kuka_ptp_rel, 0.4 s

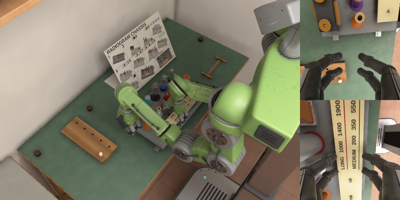R joints -34 -17 36 90 124 141 -20, 365 -8 80, 1 -1 -100, -100 1 -1, 52, tips 19 -35 147, 18 33 146, -18 33 146, -18 -34 147. L joints 0 -14 58 69 119 149 112, 479 199 147, 0 0 -100, -99 11 0, 33, tips 18 25 147, 18 -24 147, -18 -25 146, -18 25 146. Torso joints 826. Base. Camera -23 714 1341, 35 -47 -81, -79 -61 1

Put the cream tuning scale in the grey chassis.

R: PTP_REL {A1 0.02, A2 0.06, A3 -0.33, A4 0.02, A5 0.37, A6 -0.50, A7 0.36}
R: GRIP(37.1)
R: SET_thumb({thumb_x 0.0, thumb_y -1.2, thumb_z 0.0})
R: SET_index({index_x 0.0, index_y 2.4, index_z 0.4})
R: SET_middle({middle_x 0.0, middle_y 2.4, middle_z 0.4})
R: SET_ring({ring_x 0.0, ring_y -2.6, ring_z 0.4})
L: PTP_REL {A1 1.40, A2 1.19, A3 -1.12, A4 -0.59, A5 0.93, A6 -1.12, A7 -0.73}
L: GRIP(33.3)
